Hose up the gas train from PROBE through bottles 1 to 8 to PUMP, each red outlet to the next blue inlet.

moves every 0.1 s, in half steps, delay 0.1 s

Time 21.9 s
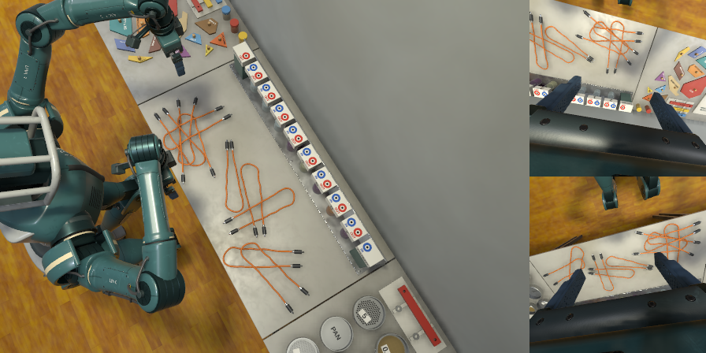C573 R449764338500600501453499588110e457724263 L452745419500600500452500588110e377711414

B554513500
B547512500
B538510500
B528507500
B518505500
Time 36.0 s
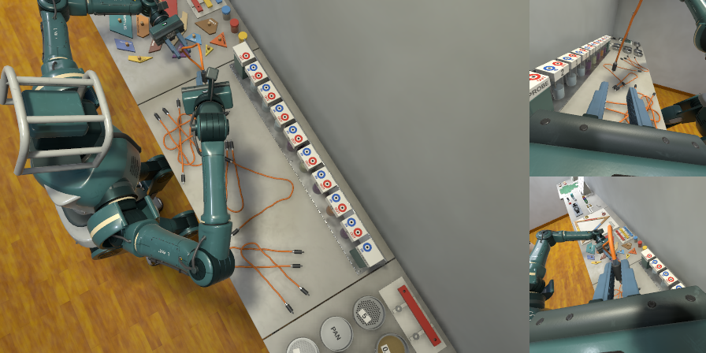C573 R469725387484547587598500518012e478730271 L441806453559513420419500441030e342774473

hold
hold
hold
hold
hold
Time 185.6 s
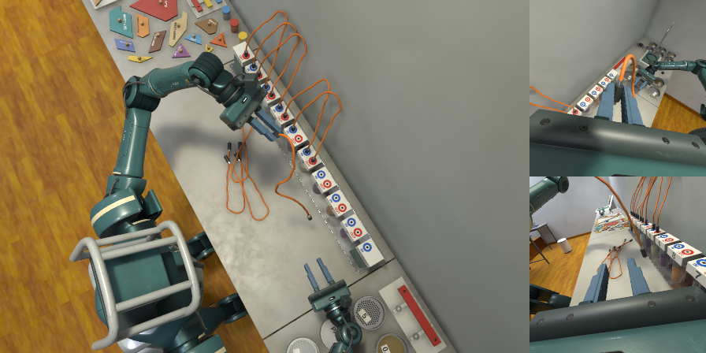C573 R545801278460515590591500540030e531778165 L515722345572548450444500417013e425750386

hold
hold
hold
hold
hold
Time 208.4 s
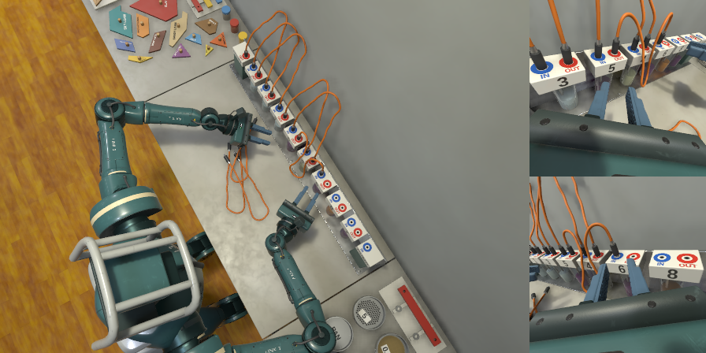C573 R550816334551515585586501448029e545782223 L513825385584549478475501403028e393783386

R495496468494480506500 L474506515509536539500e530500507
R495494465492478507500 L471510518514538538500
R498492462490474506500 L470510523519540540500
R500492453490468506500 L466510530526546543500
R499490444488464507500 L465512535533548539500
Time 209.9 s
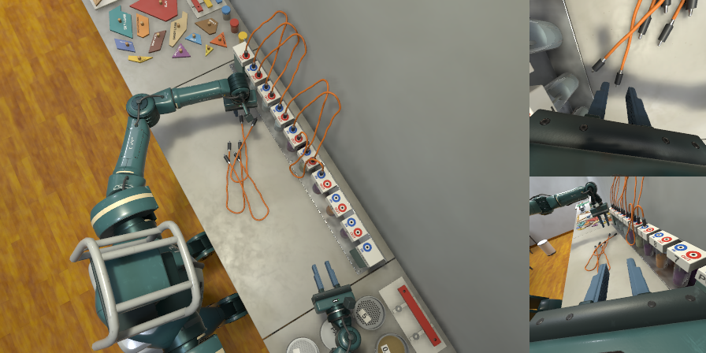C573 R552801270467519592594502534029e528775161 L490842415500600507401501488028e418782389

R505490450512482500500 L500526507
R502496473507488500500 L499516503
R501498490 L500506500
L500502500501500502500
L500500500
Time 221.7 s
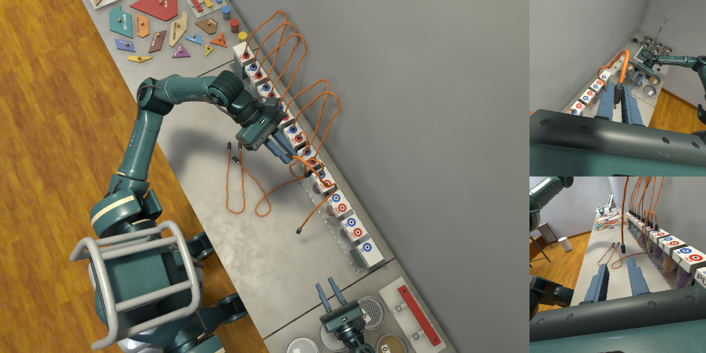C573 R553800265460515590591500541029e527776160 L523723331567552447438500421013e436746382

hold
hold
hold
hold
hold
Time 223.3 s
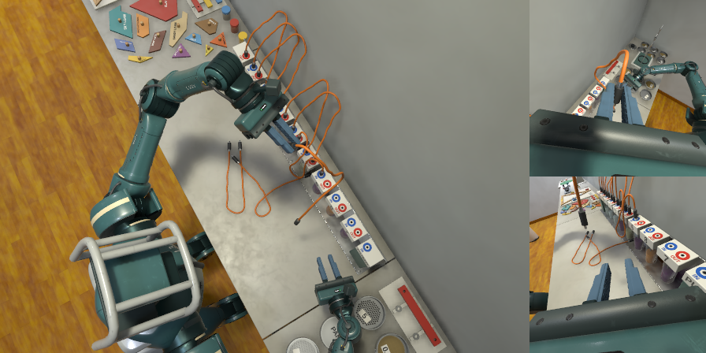C573 R555806287487539591599497516023e534771169 L523701331568551447438500421013e442733373

R497510569503538498500 L500454500
R495508561509534499500 L500462500
R495508554513532499500 L500468500
R498508550517532497500 L500472500498500501500
R499510552521532497500 L500474500
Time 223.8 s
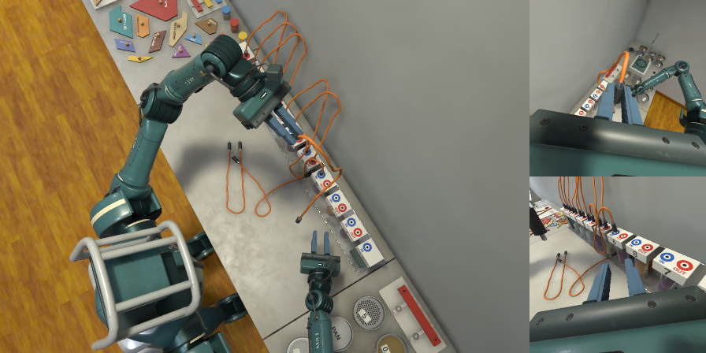C573 R553808304518530594598496483023e541758186 L523691331568551447438500421013e445725366

R501514556526532493500e527540572 L502474499
R500516558530532491500e525578576 L502474499
R502518564533534489500e519584594 L502476499
R501518572534534487500 L500478500
R497518581528534488500 L499482503
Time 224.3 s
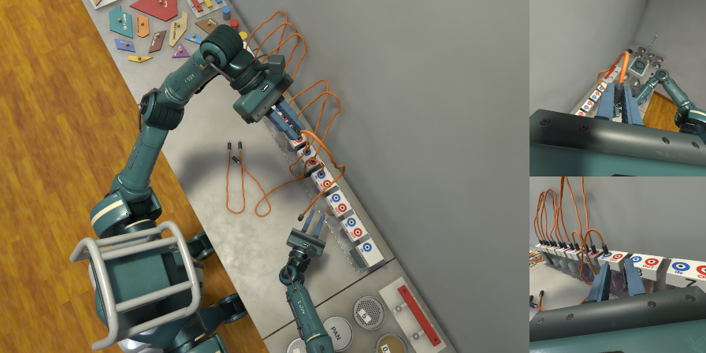C573 R554813321547501588588498453023e546776211 L523684331567551447438500421013e447720359

R498516585519534493500 L500486500
R497514584507534500500 L500492500
R496510575497532507500 L500494500
R496506559491524508500
R496504540491516508500
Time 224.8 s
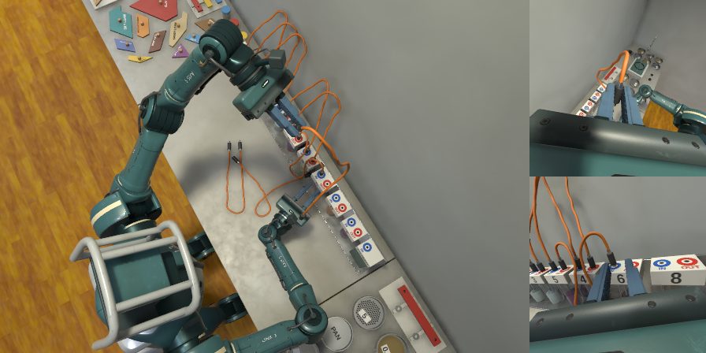C573 R552817343572498570570500428023e539789240 L523682331568551447439500421013e447718356

R498502520e489494528
hold
hold
hold
hold
R514498512
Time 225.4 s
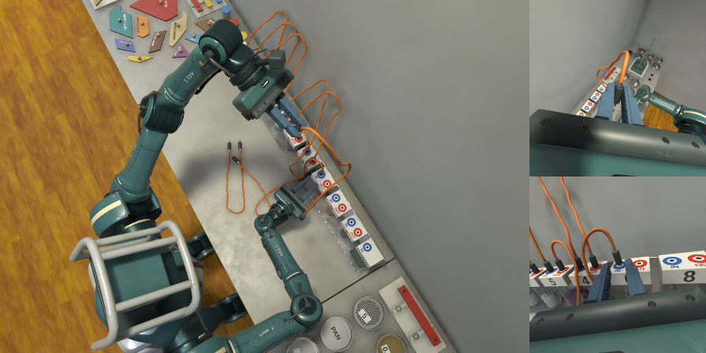C573 R552817345573500568568500427023e537788244 L523682331568551447439500421013e447718357

R526498524
R528500527
R527502526
R523500523
R519500516
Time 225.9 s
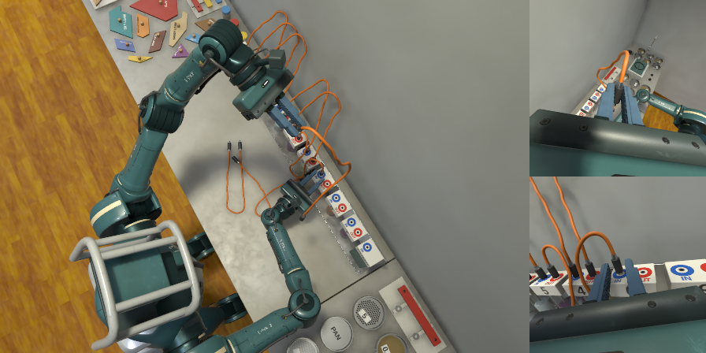C573 R559817351573500568568500427023e535789247 L523682331568551447439500421013e447718357

R513500511
R506500506
R502500503
hold
hold
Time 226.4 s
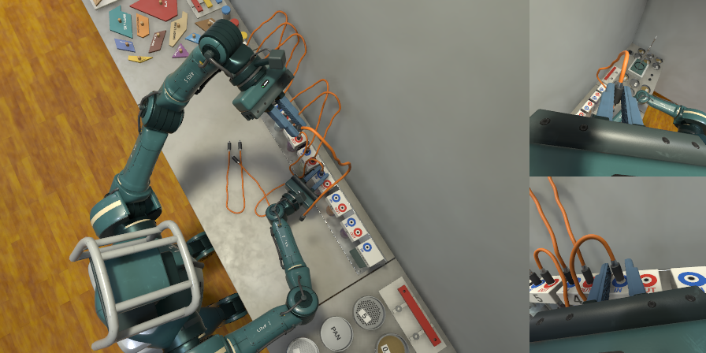C573 R561817353573500568568500427023e535789249 L523682331568551447439500421013e447718357

R499500498500500500476
hold
hold
hold
hold
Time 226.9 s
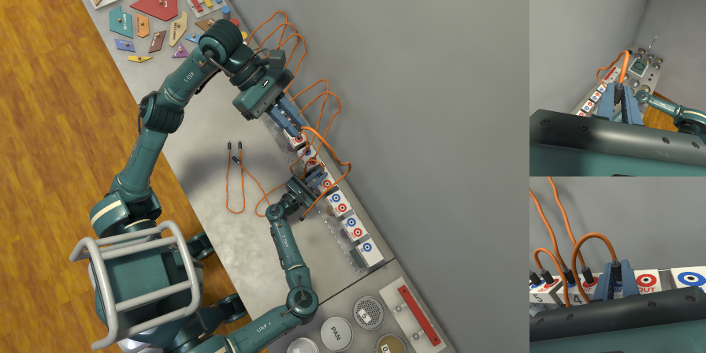C573 R561817353573500569569500427012e535789248 L523682331568551447439500421013e447718357

hold
R500510500
R500522500
R500530500
R501538502
R501540502
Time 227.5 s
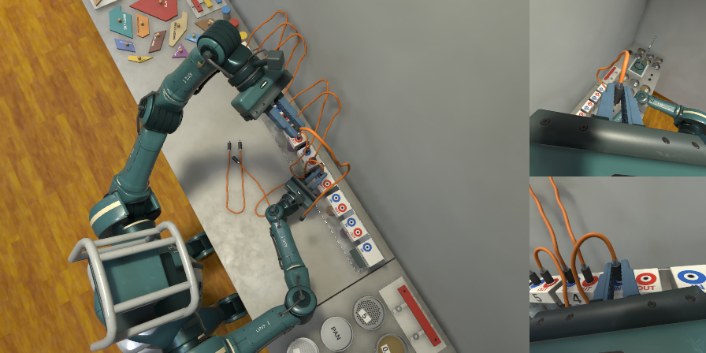C573 R561818353573497568568500427012e534791249 L522681330568551447439500421013e447718357

R501538502
hold
R500534500
R500522500
R500510500
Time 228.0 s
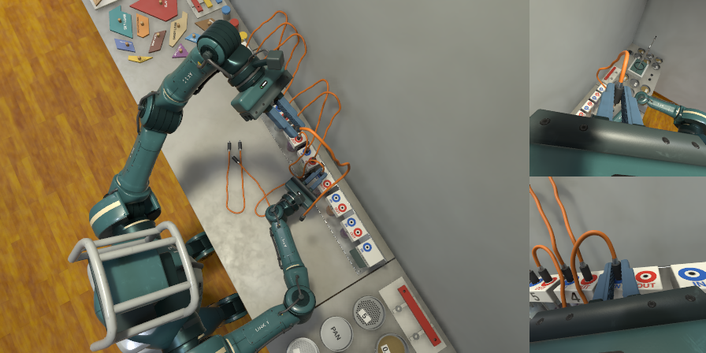C573 R561819353573497568568500427012e534791249 L523681331568551447439500421013e447718357

R500502500
R500494500
R499492498
hold
hold
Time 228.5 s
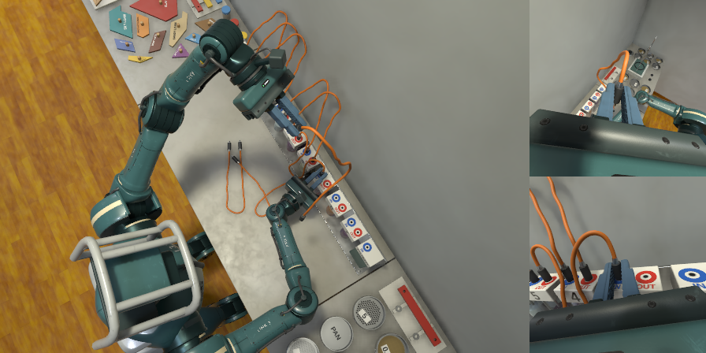C573 R562819353573501569569500427012e534790248 L523682331568551447439500421013e447718357

hold
R499506498
R499516498
R499508498e499498505
R499500498497500502510
R499496498
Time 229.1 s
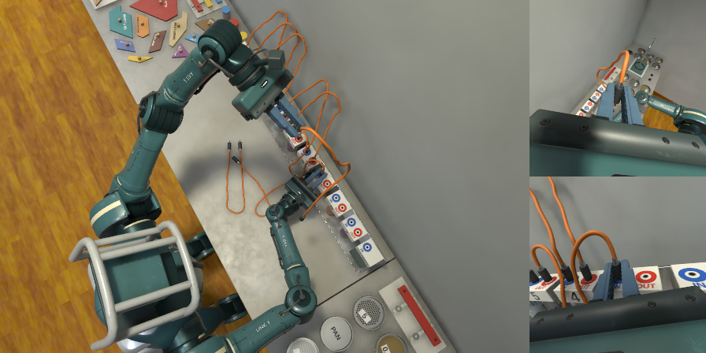C573 R561819353573500569569500427020e534789249 L523682331568551447439499421013e447718357

hold
hold
R497500499
R490500492
R483500480
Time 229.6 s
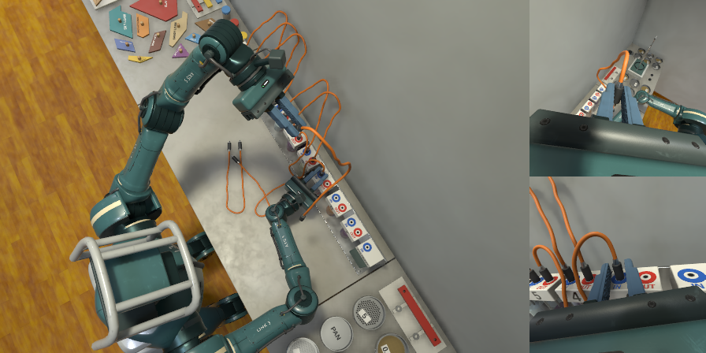C573 R560818352573500568568500427022e535789248 L523682331568551447439500421013e447718357

R476500463500496500500
R472498449500490500500
R484494435497482499500
R499492426494472501507
R512490423490466503500e536448385
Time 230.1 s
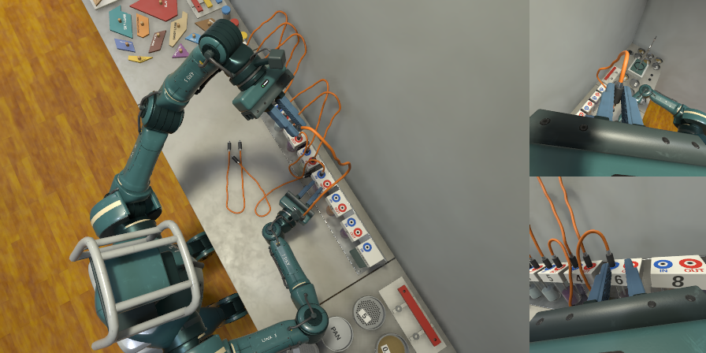C573 R556817337563502578578498437022e543785231 L523682331568551447439500421013e447718357

R517486424484462505500e525436380
R510484424475462508500e514422384
R501480420468462510500e499410386
R491476419467464511500
R489474420468466510500
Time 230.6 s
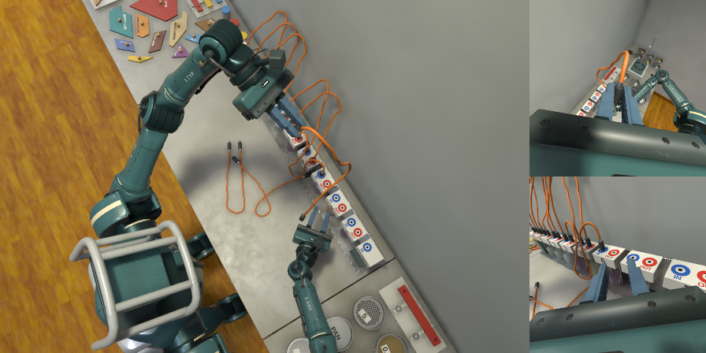C573 R556811313529529591596495472029e545763200 L523682331568551447439500421013e447718357

R492476421474468507500
R497476418479468503500 L500500500
R502474417486466504500
R504470418492466502500
R507464419500466500500
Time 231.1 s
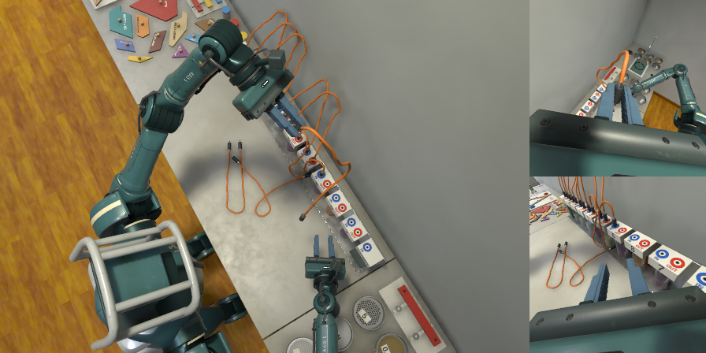C573 R555803291499542591600495504029e536756176 L523682331568551447439500421013e447718357

R505456420507466503500
R501444420513466506500
R496432423522466510500
R491424431528468511500
R488424442529474513500e483508480
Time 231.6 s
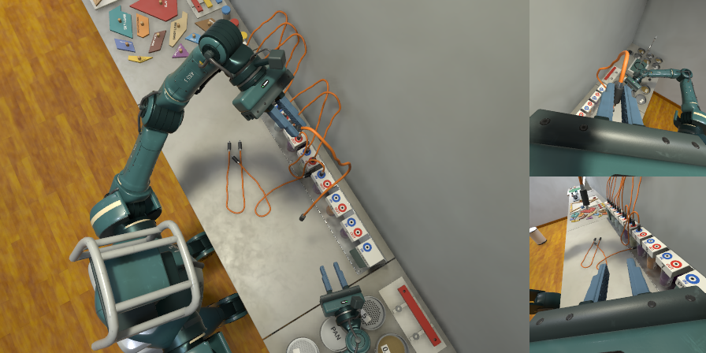C573 R555788272471527592595498531029e528765161 L523682331568551447439500421013e447718357

R489438458524480513500
R492456475518488510500
R496478489509494504500
R499494498503498501500
hold
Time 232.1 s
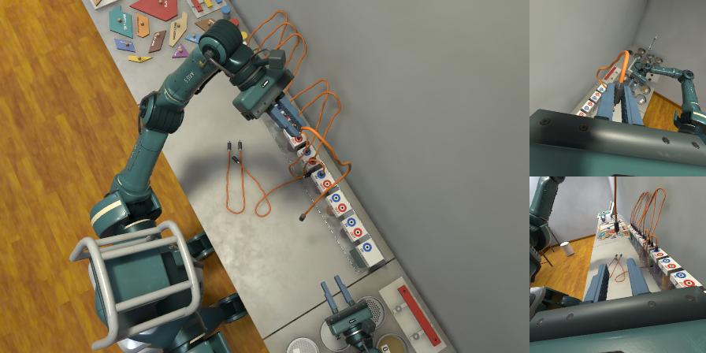C573 R552778265460512591591500541029e526766159 L523682331568551447439500421013e447718357

R501500502
R499498503
R492494519499500503500
R484490540499502505500
R476482566496504509500
R467476585496506512500
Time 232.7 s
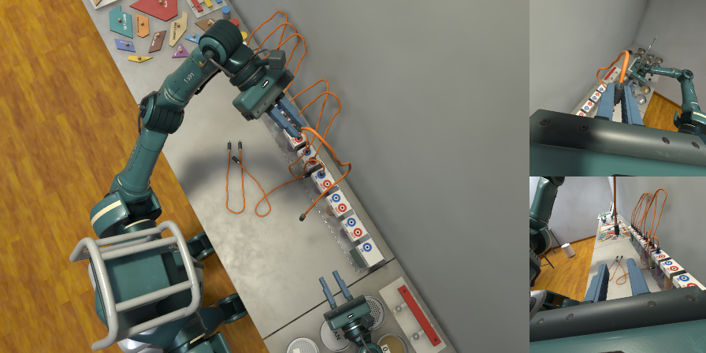C573 R549776273460512591592504539029e529764163 L523682331568551447439500421013e447718357

R462478595496506512500e530478542
R464486592496504509500e532474553
R471494571499502505500
R481498549
R491500524501502502500
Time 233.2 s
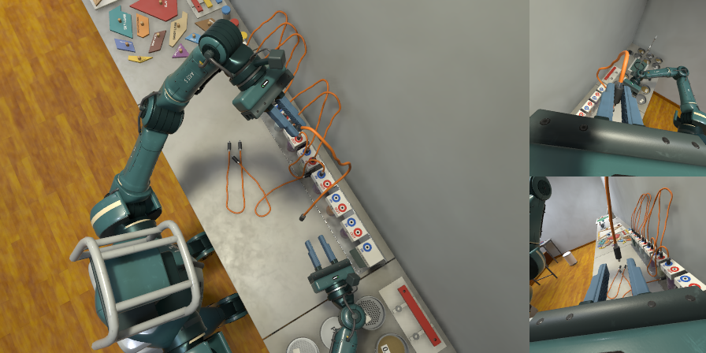C573 R541773294462512592592512537029e536760175 L523682331568551447439500421013e447718356

R497500507
hold
hold
R488506523
R480510547
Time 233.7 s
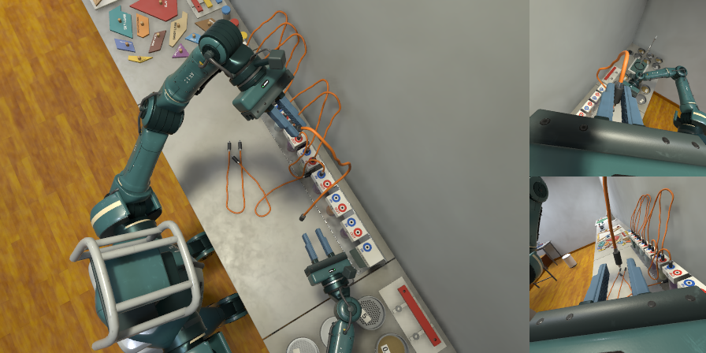C573 R539773298463511592592512536029e537760177 L523682331568551447439500421013e447718356

R479508550
R483506538
R488504526
R492502519
R497502514
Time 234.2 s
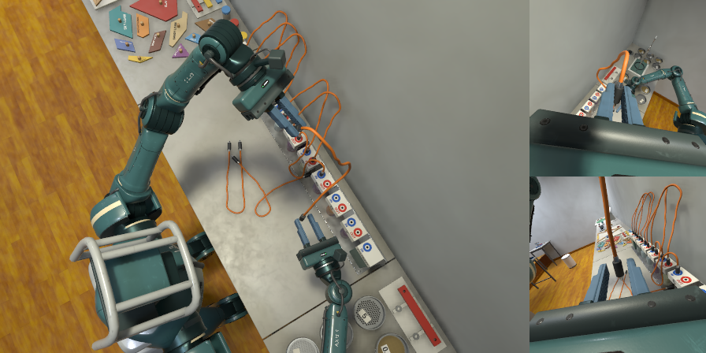C573 R535775307463511592593512536029e541761185 L523682331568551447439500421013e447718356

hold
R499500503
R500500500500500500470
hold
hold
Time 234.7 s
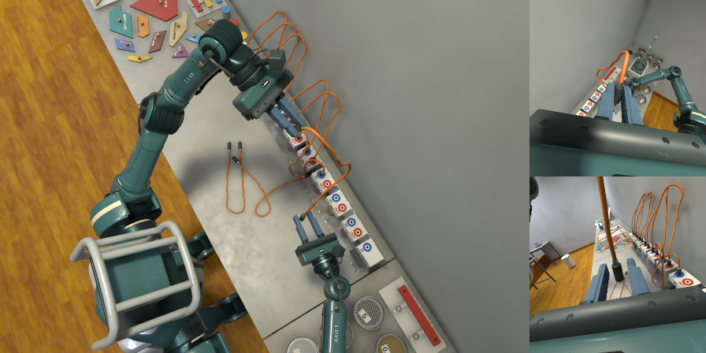C573 R535775308463511592592512536018e541761185 L523682331568551447439500421013e447718356

hold
hold
hold
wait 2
R503500501500502500500 L503508501497500499500
R506504499499504498500 L505518504493498500500
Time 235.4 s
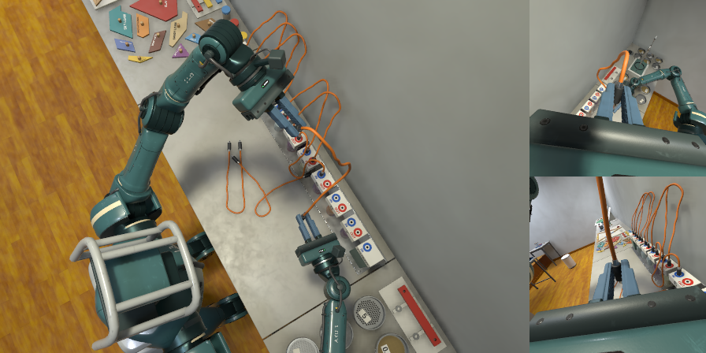C573 R535775308463511592593512535012e541761185 L523682331568551447439499421013e447719357

R511508498500508496500 L508530509489498502500
R515510498499510494500 L511544510485498502500
R520512498498514492500 L515562510482498501500
R524516497497518490500 L517578513478498499500
R527518495497520490500 L516586516476498496500e471584569
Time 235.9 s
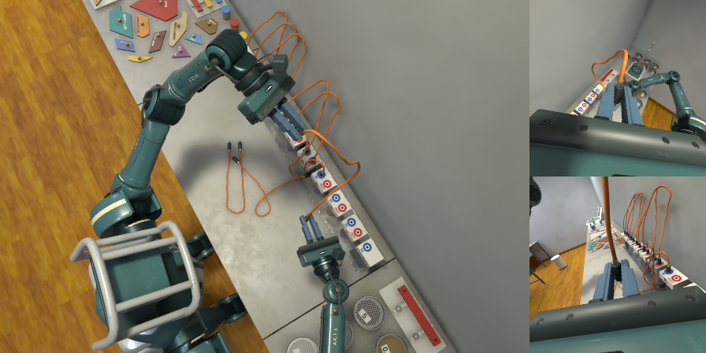C573 R539777308473514595596508526012e540761183 L526695333569545442440489420013e445734372

R529520494495520491500 L518592515477498493500
R529522494493522492500 L518600515478496490500
R531524493493524492500 L519606512477496486500
R531524493494522494500 L518606510480494482500
R532522495495522496500 L515602510484492477500
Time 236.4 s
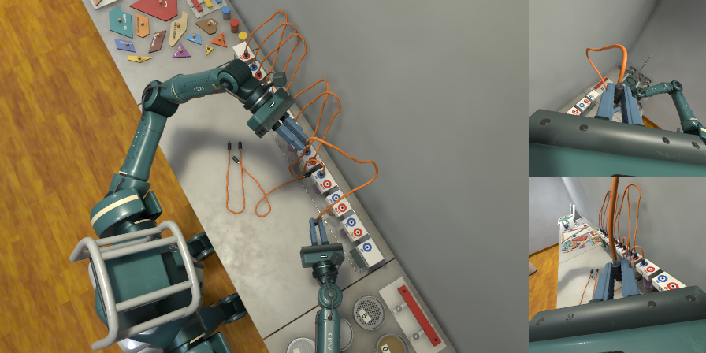C573 R547783306495520598600501505012e539759180 L531722337574524437442477422013e433760386

R531522493495524496500 L517600509487492475500
R529524494495524499500 L517600509489490474500
R530524496496522500500 L519598508491486473500
R531524498497524499500 L519600508495482473500
R536526497500528500500e507522508 L523604507500476472500
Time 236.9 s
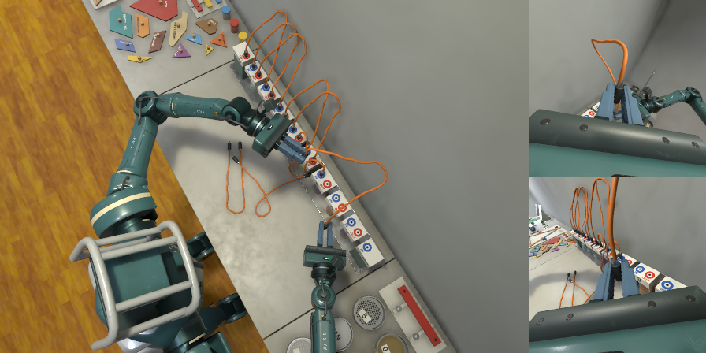C573 R557790305519525595598499480012e539758181 L536753339584495446446484417013e422783388

R537526499502530499500 L528606509501472474500
R532522499502524499500 L526588508503474482500
R523516500504518500500 L522562505503480489500
R521512499504518500500 L519548505503482493500e510472505
R523514503503518498500 L522550505503480498500
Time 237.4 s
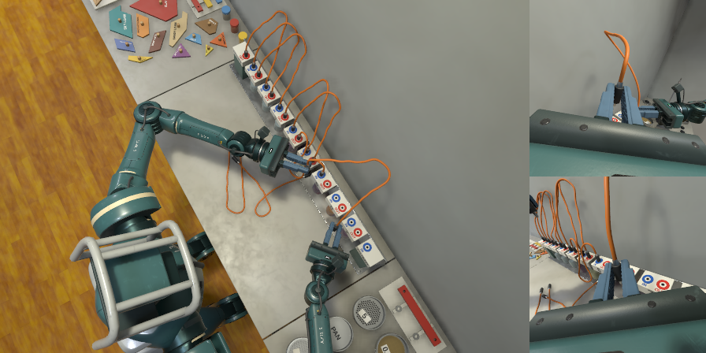C573 R565796304538523590592499461012e541765184 L542774341592482464462493408013e422789387

R532520506507524496500 L535568512507470500500
R544528511510532494500 L550594514509460504500
R555536514514536492500 L562606514507452512500
R554542519515534491500 L565608515504446519500
R547544523514528489500 L559598509502448520500
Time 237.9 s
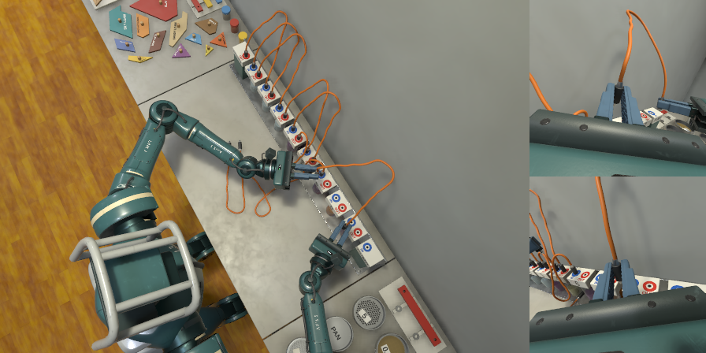C573 R578804308565511575576500435012e544778195 L556800344600491503503499400013e440789383

R539542526513520490500 L550582505498456520500
R527534521508512493500 L536558502495466515500
R516526516504504495500 L524538497496478509500
R508512509 L510516497498488504500
L502504499
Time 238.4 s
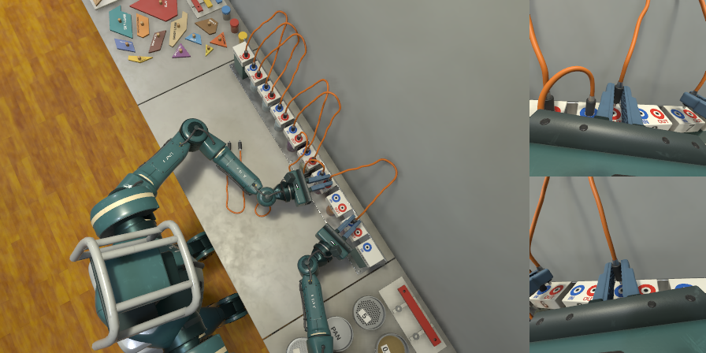C573 R585813313572501569569500428012e544788205 L565815345595502530530500405013e455795373

R500498500500500500500 L500500500
hold
R500500500
R497506499 L500504500
R497512499 L498510501
R498514501 L498514501
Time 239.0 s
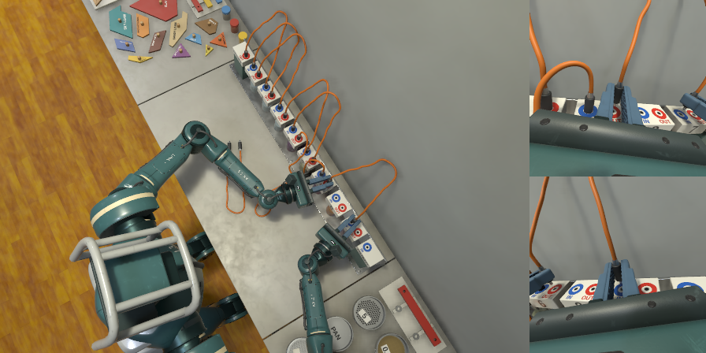C573 R584814313572501569569500428012e544789205 L565816345595503530530500405013e455796373

R498516501 L500514500
R500516500 L500514500
R500516500 L500518500
R500522500e499504505 L500522500
R500528500 L500526500
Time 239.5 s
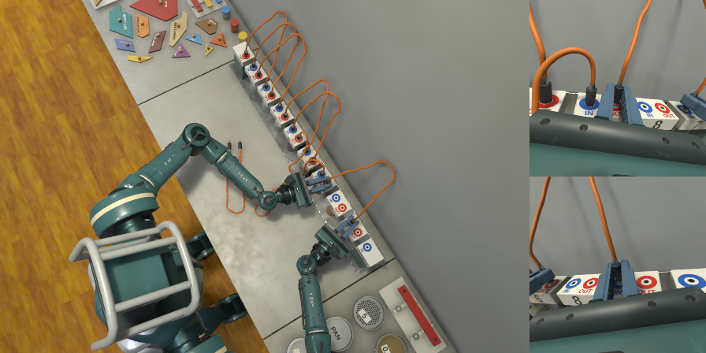C573 R584817313573499569569500427012e544790206 L565819345595501530530500405013e455798372

R501534502 L500534500
R501540502 L500540500
R501544502 L501544502
R500540500 L501538502
hold
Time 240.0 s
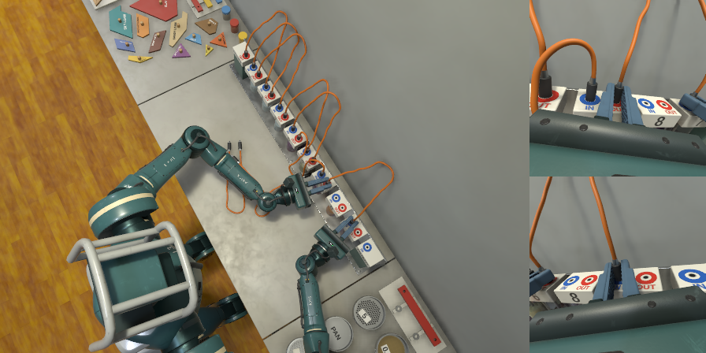C573 R584818313573497569569500427012e543792207 L564820345595498530530500405013e455800371

R500538500 L501536502
R500526500 L501526502
R500514500 L501514502
R500504500 L501504502
R500498500 L501496502
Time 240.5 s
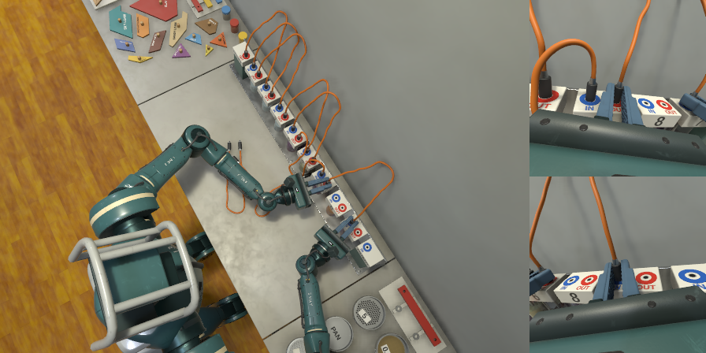C573 R584818313573500569569500427012e544792206 L565820345595501530530500405013e455799372

R500496500 L500494500
hold
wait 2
R500494500
R499492498
hold
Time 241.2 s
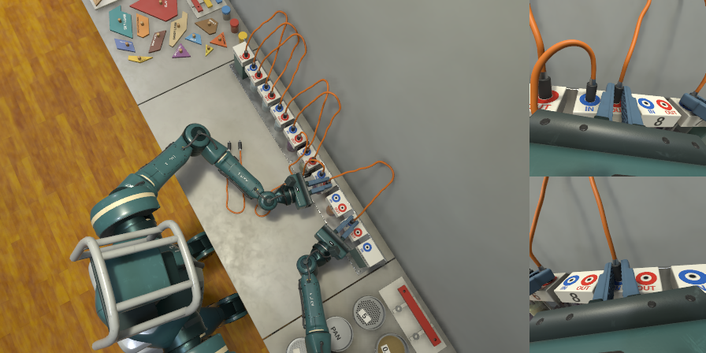C573 R584818313572502569569500428012e544790206 L565820345595503530530500405013e455798372

hold
R499506498 L500508500e505500497
R499516498 L500518500
R499510498 L500512500
R500500500498500501510 L500502500499500503510
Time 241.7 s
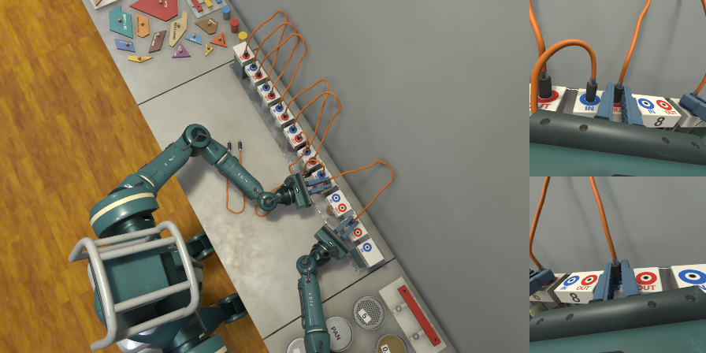C573 R584818313572500569569500428012e543792206 L565820345595501530530500405013e455798372

R499498498 L500500500
hold
hold
R498502501 L497504499
R491500494 L484502496
R484500484499498503500 L465500493501504502500
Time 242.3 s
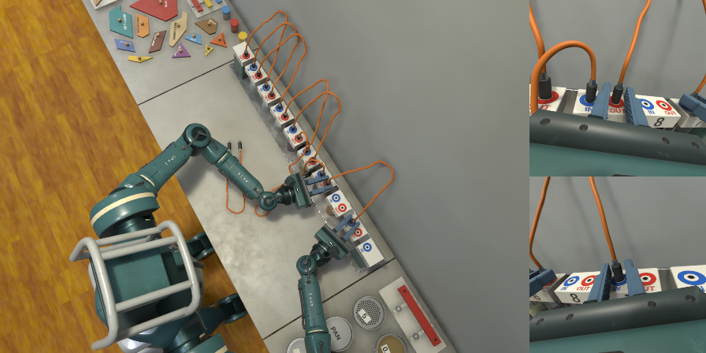C573 R583818312572501569569500428022e544791205 L563820344595502530530500405023e454798373

R475500473499496503500 L445500491501514506500
R468498466497494502500e499484459 L429502494501524509500
R467498464495492503500e498476454 L425502499501534513500
R469496465494490506507e494482455 L428504504500544516505
R472498470494490506500e493482457 L436506510501546518500
